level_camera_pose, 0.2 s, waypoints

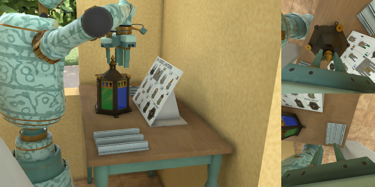R -65 234 1176, 0 100 -1, 57 0 -82, 34. L -140 286 1507, 1 100 -1, 87 0 48, 34. Base. Camera 1336, 1 29 96, 100 -2 0
R484559544500600499557500418034 L465572627501600499587500548034 B500500500

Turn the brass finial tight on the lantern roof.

L465568627
